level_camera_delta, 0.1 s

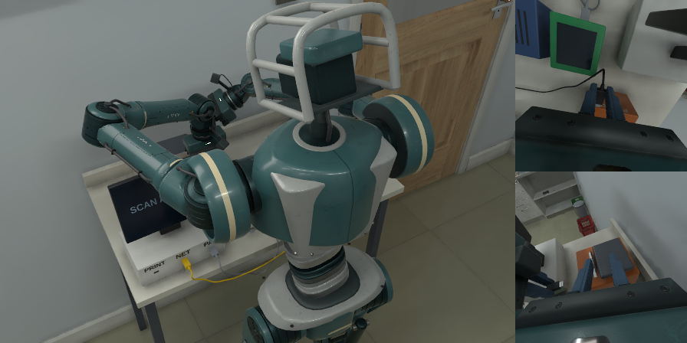R -201 975 1250, -83 49 -26, -30 0 95, 30. L -158 1028 1119, 2 100 -3, -88 0 -47, 17. Base. Camera 1182, -1 68 73, 100 2 0

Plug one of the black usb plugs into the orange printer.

R500501500 L499503500500500500483
